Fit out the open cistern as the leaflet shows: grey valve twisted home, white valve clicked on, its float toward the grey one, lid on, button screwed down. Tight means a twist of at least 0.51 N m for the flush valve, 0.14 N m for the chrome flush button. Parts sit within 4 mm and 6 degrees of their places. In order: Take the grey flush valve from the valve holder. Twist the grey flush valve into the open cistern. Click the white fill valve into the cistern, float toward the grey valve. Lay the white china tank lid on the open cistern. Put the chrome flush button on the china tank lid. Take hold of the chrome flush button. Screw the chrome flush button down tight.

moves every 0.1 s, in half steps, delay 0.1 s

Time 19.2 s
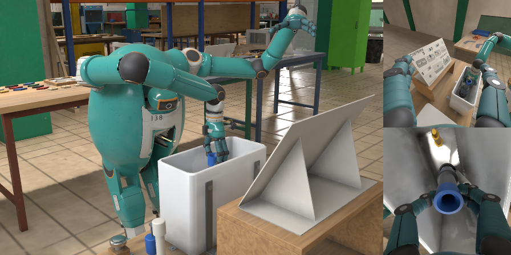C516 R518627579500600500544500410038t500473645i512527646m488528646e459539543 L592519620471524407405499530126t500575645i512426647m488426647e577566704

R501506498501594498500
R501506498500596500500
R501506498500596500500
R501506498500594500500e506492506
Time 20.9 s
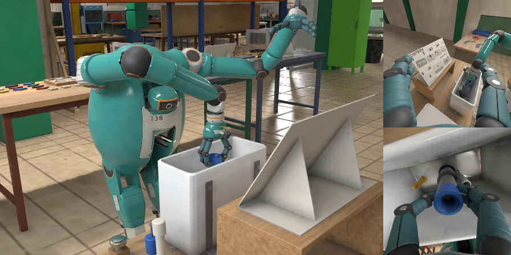C516 R519627578500600499415500447038t500473645i512526646m488529646e460535545 L592519620471524407405499530126t500575645i512426647m488426647e577566704

R500472500t500497500i500503500m500503500e495478502
R498450499t500497500i500503500m500503500e487464502
R495428493t500488500i500513500m500511500
R486416483499498497500m500508500
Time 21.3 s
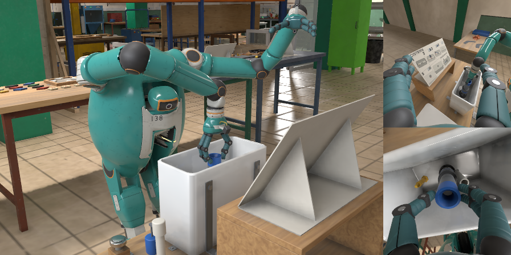C516 R519621577501600499414500448045t500469645i512529646m488533647e459531545 L592518620471523407405499530126t500575645i512426647m488426647e577566704

R467432457497494496500
R450458434494490494500
R439480421493488492500
R438492418493488492500e406490464
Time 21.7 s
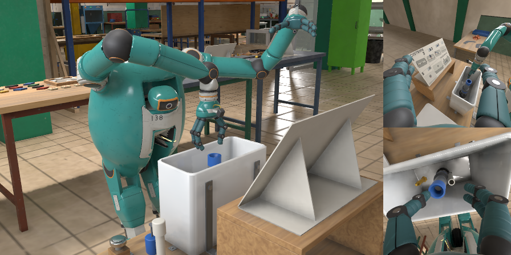C516 R511606566505600496417502444065t500458645i512541646m488540647e441522538 L592519620471523407405499530126t500575645i512426647m488426647e577566704

R437498415491486491500e404494470
R438500418491486491500e402500476
R437500420490486490500e400504482
R436502417490486490500e399506488
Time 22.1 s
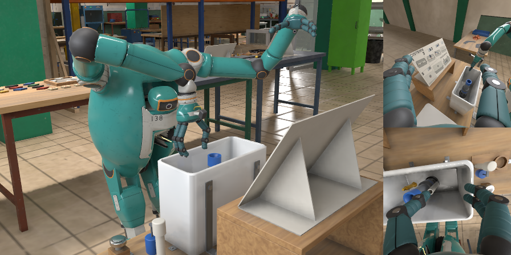C516 R499605550512599492423504436065t500458645i512541646m488540647e425521533 L592519620471523407405499530126t500575645i512426647m488426647e577566704

R434502416489486492500
R437500415487486491500
R440508419489486492500
R439520423489486492500
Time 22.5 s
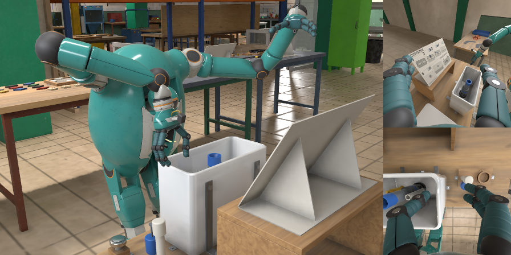C516 R485605531521597485431504428066t500458645i512541646m488540647e402523532 L592518620471523407405499530126t500575645i512426647m488426647e577566704

R450544434489488492500
R463568450489488492500e470526501
R479582472489490494500
R491582491491492495500
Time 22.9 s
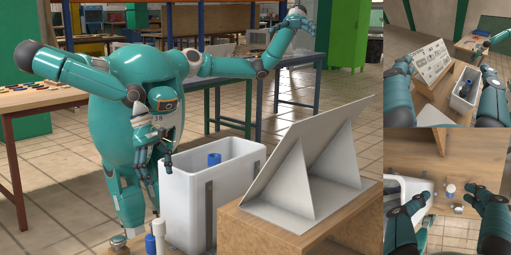C516 R474617516530593479440502420066t500458645i512541646m488540647e389530533 L592518620471523407405499530126t500575645i512426647m488426647e577566704

R498576499495494497500
R500562500496498498500
R500550500
R500536500
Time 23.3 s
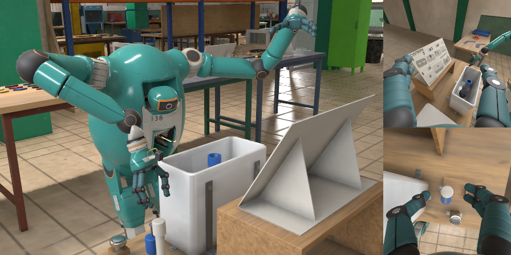C516 R473631516533592478443500418066t500458645i512541646m488540647e391536530 L592519620471524407405499530126t500575645i512426647m488426647e577566704

R500520500
R500510500
hold
hold
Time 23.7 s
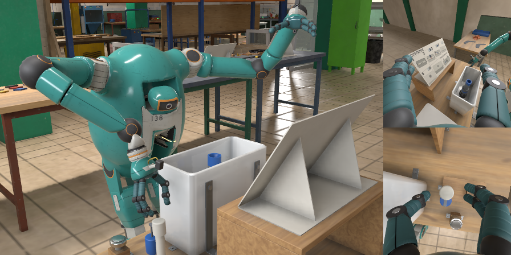C516 R473636516533592477442500418066t500458645i512541646m488540647e393539530 L592519620471523407405499530126t500575645i512426647m488426647e577566704

hold
R503522504500496500500t500505500i500495500m500495500
R503544506500492500500
R501552503t500505500i500495500m500495500e520524493
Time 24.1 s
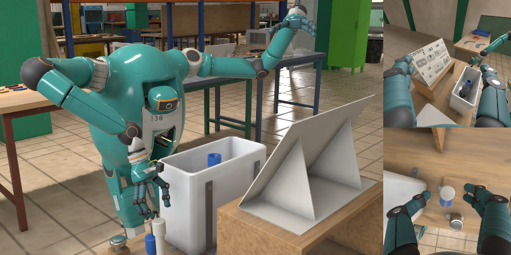C516 R473640517533592478444500417061t500460645i512539646m488538647e394540529 L592519620471523407405499530126t500575645i512426647m488426647e577566704

R500548500t500505500i500495500m500495500e519524494
R500540500i500495500m500495500e515524494
R500534500t500504500i500495500m500495500
R500520500t500504500i500495500m500495500
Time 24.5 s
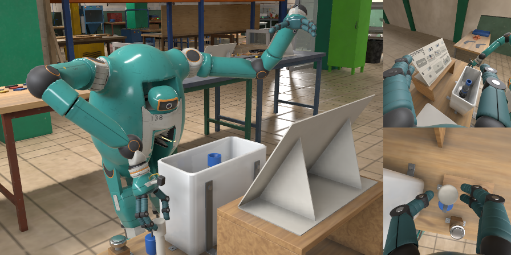C516 R473650517533592479445501416050t500466645i512533646m488533647e397545528 L592519620471524407405499530126t500575645i512426647m488426647e577566704

Rt500504500i500495500m500495500
Rt500504500i500495500m500495500
Rt500504500i500495500m500495500
Rt500504500i500495500m500495500
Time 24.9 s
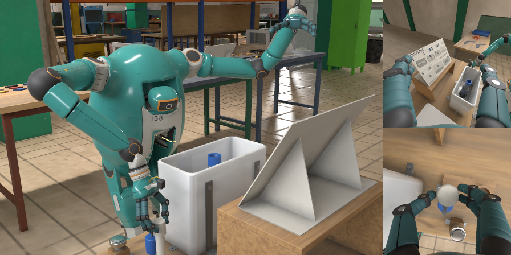C516 R474651517534592479445501416040t500470645i512527646m488527647e398547527 L592519620471523407405499530126t500575645i512426647m488426647e577566704

Rt500504500i500496500m500495500
Rt500499500i500496500m500499500
Ri500495500
Rt500507498i500495499m500494498
Rt500524492i500486495m500483494
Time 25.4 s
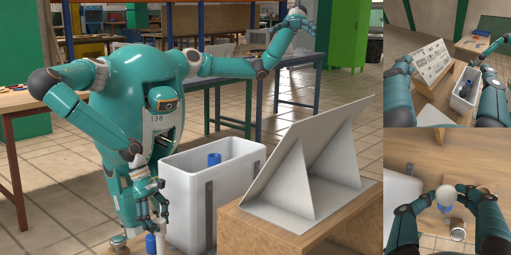C516 R474651517534592479445501416035t500471645i512522647m488524647e398547527 L592519620471523407405499530126t500575645i512426647m488426647e577566704

R500496500t500529489i500482493m500479493
R500472500m500479493
R500442500i500481493m500478493
R501416498t500527489i500479492m500476492
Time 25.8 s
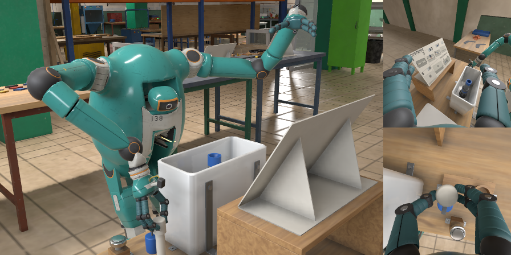C516 R474647517534592479445501416031t500475645i512522646m488523646e396543528 L592519620471523407405499530126t500575645i512426647m488426647e577566704

R500400500t500531487i500477491m500474490e470442518
R500394500t500534484i500474489m500471488e466442520
R500394500t500535482i500473488m500470487e468450521
R499394502e468458521
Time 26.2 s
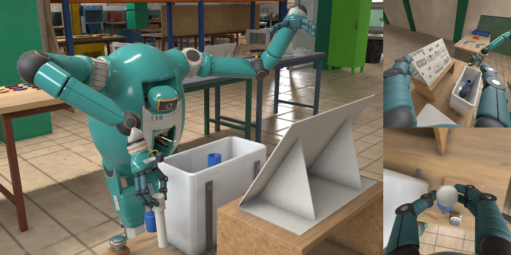C516 R474625517534592478445500416030t500475645i512521646m488523647e389532532 L592519620471523407405499530126t500575645i512426647m488426647e577566704

R502390501500498500500e465464522
R500394500500496500500e472468521
R502390501500492500500
R506392506501482503500
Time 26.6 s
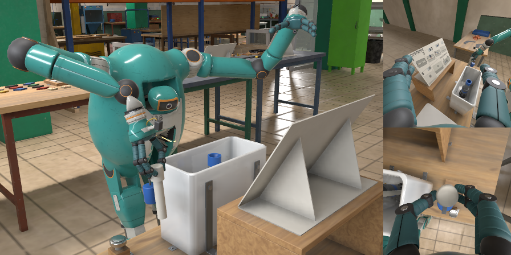C516 R474605516534591478446500416030t500475644i512522646m488523647e383526536 L592519620470523407405499530126t500575645i512426647m488426647e577566704

R515400515501474503500
R528408532502470501500
R542422548501468503500
R556452565499466502500e544472495
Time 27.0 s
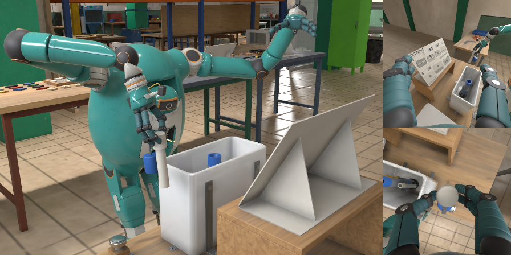C516 R477582520537592485462500408030t500475644i512522646m488523647e381521539 L592519620470524407405499530126t500575645i512426647m488426647e577566704

R563476576500464500500
R565492577502464501500
R563498576501464503500
R563500576501464503500
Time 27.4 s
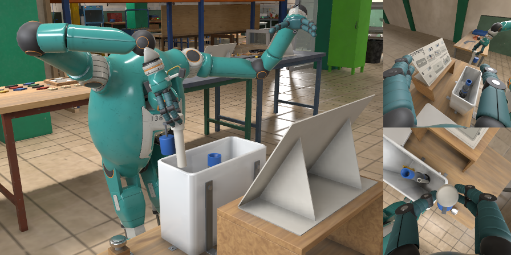C516 R490575536538592495488499401030t500475644i512522646m488523647e393516537 L592519620471523407405499530126t500575645i512426647m488426647e577566704

R562498573502462501500e569490495
R562500573502462501500e575488500
R561500572500464500500e576492503
R561498572500464500500e578498504
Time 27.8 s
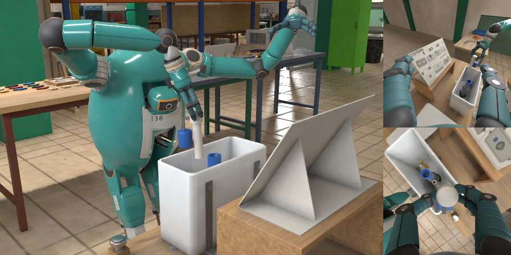C516 R506576555536593507520500402030t500475644i512522646m488523647e413513536 L592519620471524407405499530126t500575645i512426647m488426647e577566704

R561500572502464501500e581504506
R562500573502462501500e585504512
R565498577502462501500
R564500579502464501500
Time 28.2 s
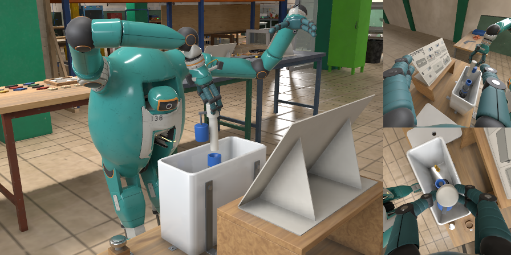C516 R518576569532593516543501410030t500475644i512522646m488523647e427514537 L592519620471524407405499530126t500575645i512426647m488426647e577566704

R566500580500464500500
R569502579500464500500
R569510579501466503500e594516545
R559534571502468501500e583526544
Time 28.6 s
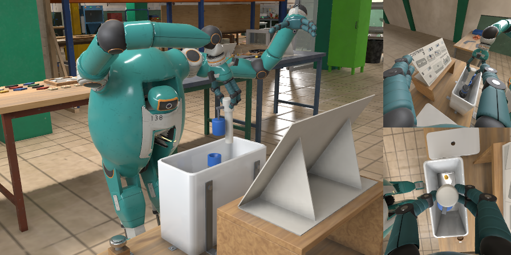C516 R534576589524593526569502428030t500475644i512522646m488523647e453518546 L592519620471524407405499530126t500575645i512426647m488426647e577566704

R548562558500470500500
R529584534500476500500
R512602511500482500500
R502600501
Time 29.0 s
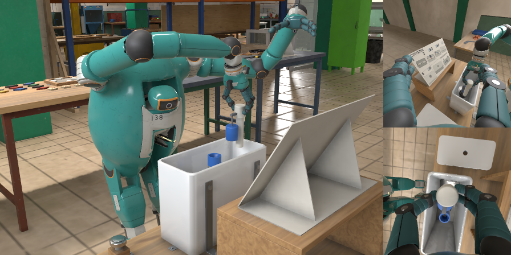C516 R543588600518594530581503442030t500475644i512522646m488523647e464526551 L592519620471524407405499530126t500575645i512426647m488426647e576566704

R500590500
R500580500500500500500t500534484i500472488e509536496
R500564500e507528499
R500550500e505524498
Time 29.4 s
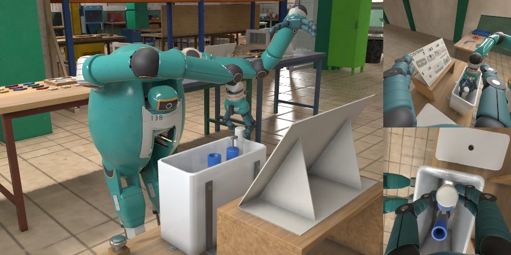C516 R543609600517593532584503446030t500475644i512522646m488523647e467537550 L592519620471524407405499530126t500575645i512426647m488426647e577566704

R500536500e503518499
R498524499e503514499
R500506500e500502500
hold
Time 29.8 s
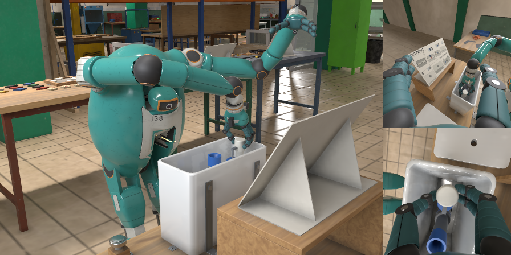C516 R543617600517593532584503446030t500475644i512522646m488523647e468542550 L592519620471524407405499530126t500575645i512426647m488426647e577566704

hold
hold
hold
R500508500496500500500
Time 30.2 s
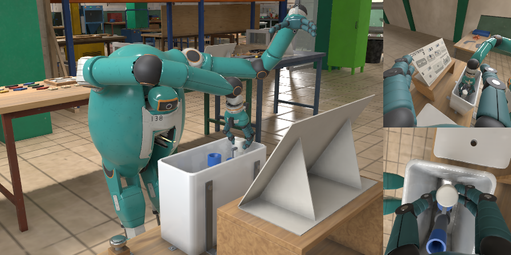C516 R543618600517593532584503446030t500475644i512522646m488523647e468542550 L592519620471523407405499530126t500575645i512426647m488426647e577566704

R499516502493502501500
R500518504492502502500
R500516504493500501500
R500518500
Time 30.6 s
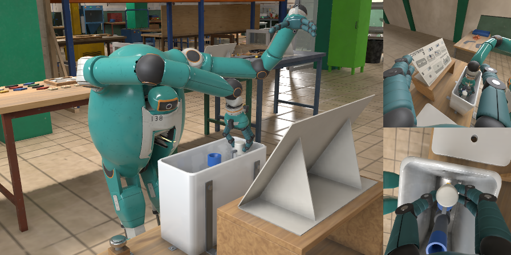C516 R543621601516595527583501445030t500475644i512522646m488523647e470541552 L592519620471524407405499530126t500575645i512426647m488426647e577566704

R500518500
R500518500
R500520500
R500526500499500502500
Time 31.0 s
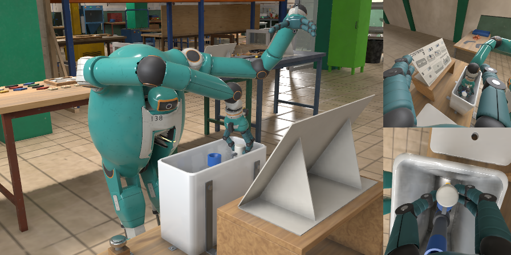C516 R543624601517595526583500445030t500475644i512522646m488523647e470543552 L592518620471523407405500530126t500575645i512426647m488426647e577566704

R500524500
R498526499
R497530496
R497528496t500534482i500473488
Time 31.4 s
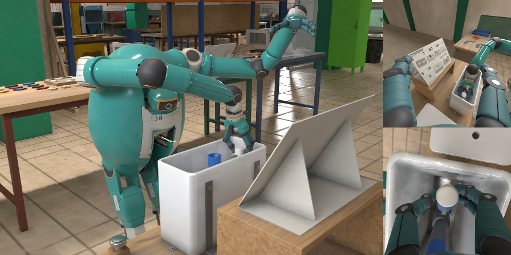C516 R543627601517595526583501445030t500475644i512521646m488523646e471545553 L592519620471524407405499530126t500575645i512426647m488426647e577566704

hold
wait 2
R498508499
R500496500500500500500
R502494501
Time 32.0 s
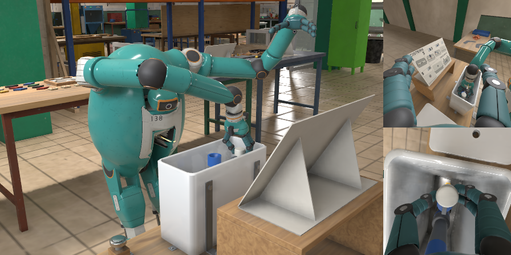C516 R543627601517595526583500445030t500475644i512521646m488523646e471545552 L592519620471524407405499530126t500575645i512426647m488426647e577566704

hold
hold
R500496500
Rt500527489i500479492m500477492
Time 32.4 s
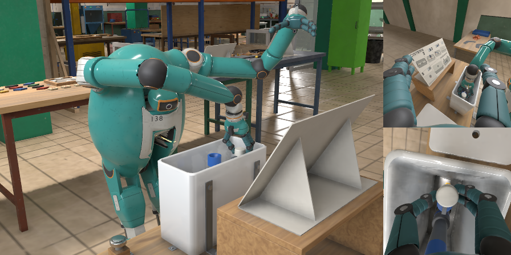C516 R543627601517595526583500445030t500475644i512521646m488523646e471545552 L592518620471523407405500530126t500575645i512426647m488426647e577566704

R500500500t500510497i500493498m500492498
R500502500t500499500i500501500m500501500
R500500500t500498500i500502500m500502500
R500496500t500497500i500503500m500503500
R500480500t500497500i500503500m500503500
R500460500t500487501i500513500m500513500
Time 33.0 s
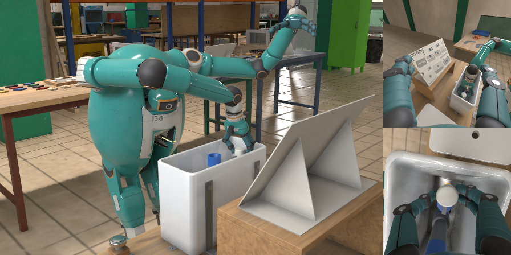C516 R543626601517595526583500445036t500472644i512524646m488526647e471545552 L592519620471523407405499530126t500575645i512426647m488426647e577566704

R498444499t500489501m500511500
R498436499t500493501i500510500e492458502
R500434500
R500438500
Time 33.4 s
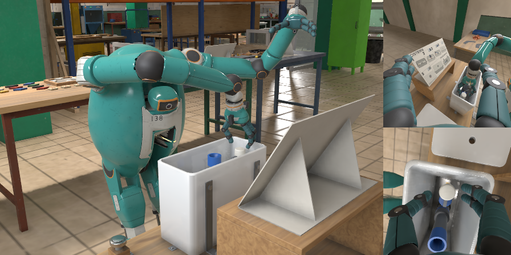C516 R543613601517595526583500445059t500461645i512537647m488537647e469535552 L592518620471523407405500530126t500575645i512426647m488426647e577566704

R498450499
R500456500
R500476500
hold
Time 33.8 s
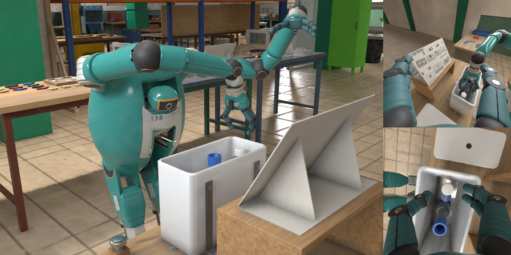C516 R543603601517595526583500445060t500461645i512538647m488537647e467531552 L592519620470523407405499530126t500575645i512426647m488426647e577566704

hold
R500500500
B500502499
B500505498
B500509498
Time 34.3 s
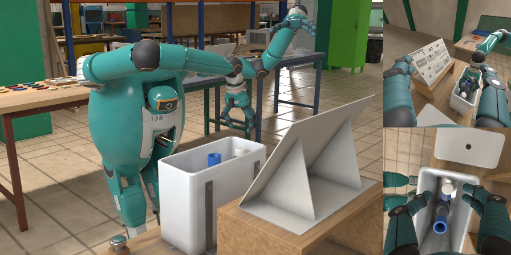C516 R543602601517595526583500444060t500461645i512538647m488537647e468531553 L592518620470524407405500530126t500575645i512426647m488426647e577566704

B500513497
B501517495
B501520494
B501522493
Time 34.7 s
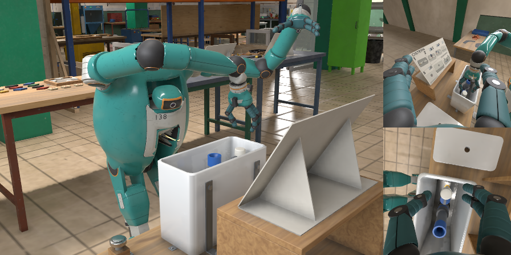C516 R547602604518595526583500444060t500461645i512538647m488537647e470531556 L597519622469524408405500531126t500575645i512426647m488426647e581566706

B501525492
B501528492
B500531491
B501533490
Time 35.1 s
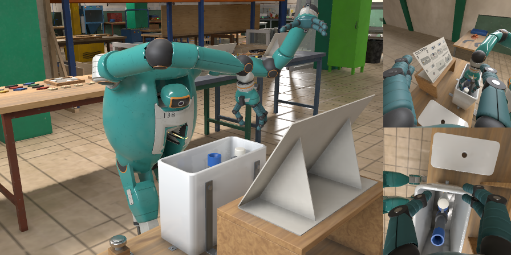C516 R555602609518595525581500442060t500461645i512538647m488537647e476531562 L604519626467524409406499534126t500575645i512426647m488426647e591566710

B501535490
B501536490
B501537489
B502538488
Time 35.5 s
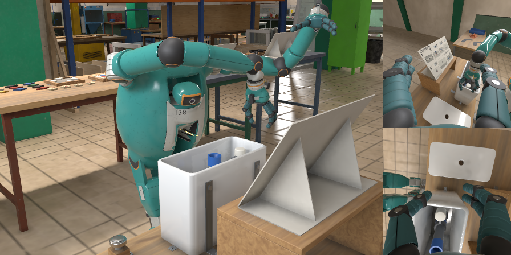C516 R565602616519595525579500439060t500461645i512538647m488537647e485531572 L616519632464524410407499537126t500575645i512426647m488426647e604566716

B502539488
B501538489
B501538489
B501537489
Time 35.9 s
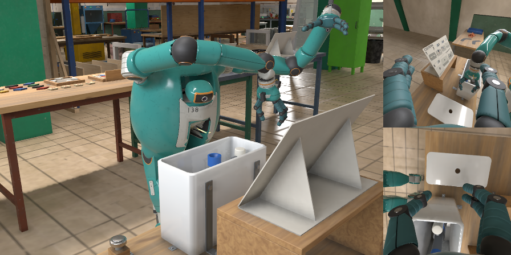C516 R577602623520595524577500436060t500461645i512538647m488537647e495531581 L628519637461524411408499540126t500575645i512426647m488426647e619566721

B501536489
B501534490
R500500500 B501532490
B501531491
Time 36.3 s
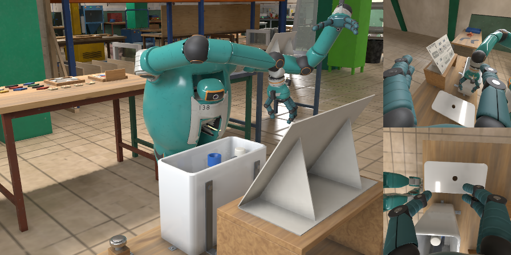C516 R587602629520595523575500434060t500461645i512538647m488537647e505531590 L639519641458524412410499543126t500575645i512426647m488426647e633566726

B501529492
B501526493
B501522493
B501519494
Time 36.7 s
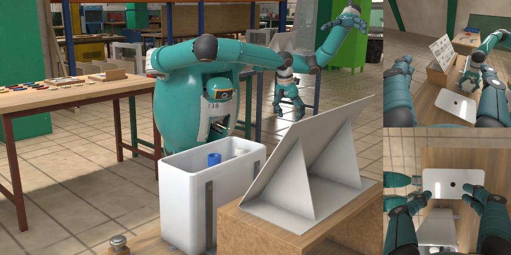C516 R596602633521595523573500432060t500461645i512538647m488537647e513531597 L648519645456523413411499545126t500575645i512426647m488426647e645566729

B500516495
B500512496
B500509497
B500505499
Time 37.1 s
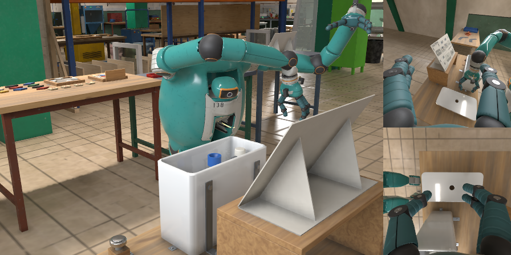C516 R601602636521595523572500431060t500461645i512538647m488537647e517531601 L653519646455523414411499546126t500575645i512426647m488426647e651566731

hold
hold
R494514485t500499500i500502500m500502500 L492524499508498507500
R493530472t500490500i500510500m500510500 L487554500518494517500
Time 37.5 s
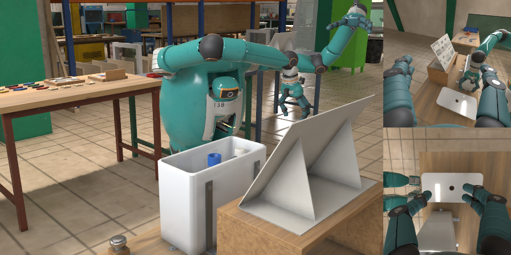C516 R601602635521595523572500431060t500461645i512538647m488538647e518531602 L653519646455524414411499546126t500575645i512426647m488426647e652566731

R491542463t500485500i500515500m500515500 L485578501527492526500
R490548461 L481590500536490531500
R488556460 L478596501541486535500
R488562460 L477600501544482538500
